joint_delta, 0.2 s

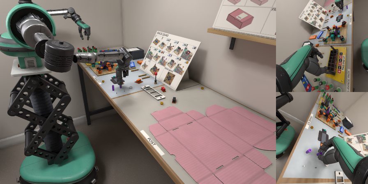R joints 35 77 -47 105 108 -58 -64, 408 -287 38, 0 0 -100, 24 97 0, 4, tips 16 37 124, 23 57 125, 7 55 125, -10 41 59, -21 41 53. L joints 101 101 -94 118 112 -62 -39, 382 354 185, 0 0 -100, -63 77 0, 21, tips 15 -22 125, 15 -72 126, 6 -43 74, -10 -40 66, -22 -39 60. Torso joints 298. Base. Camera 41 -1194 494, 42 78 -47, 88 -47 -1

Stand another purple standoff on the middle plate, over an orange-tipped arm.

R529512501522505482529496t500505499i499497499m499496498r500500499l500500499 L500500500500500500500501t500500500i500500500m500500500r500500500l500500500 B500500500
